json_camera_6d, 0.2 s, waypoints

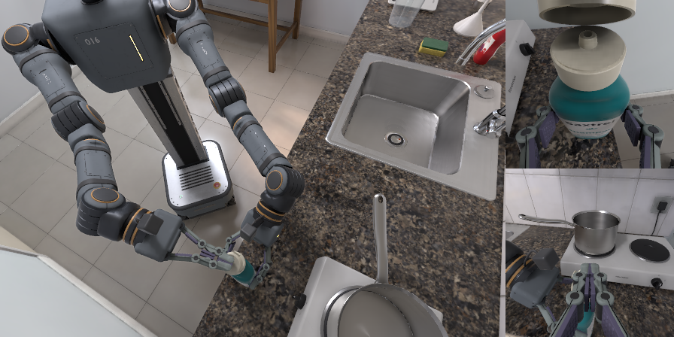R -53 167 433, 91 41 7, -33 83 -45, 0. L -31 232 552, -43 88 18, -82 -47 32, 74. Camera 692, -6 -50 -86
{"right": {"position": [-0.053, 0.167, 0.433], "rotation": [0.244, -0.388, -0.889, -0.333, 0.827, -0.452], "gripper": 0.000}, "left": {"position": [-0.031, 0.232, 0.552], "rotation": [-0.370, 0.008, -0.929, -0.823, -0.467, 0.323], "gripper": 0.074}}

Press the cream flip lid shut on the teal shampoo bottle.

{"right": {"position": [-0.042, 0.156, 0.447], "rotation": [0.252, -0.406, -0.879, -0.267, 0.844, -0.466], "gripper": 0.000}, "left": {"position": [-0.030, 0.232, 0.552], "rotation": [-0.369, 0.009, -0.929, -0.824, -0.465, 0.323], "gripper": 0.056}}
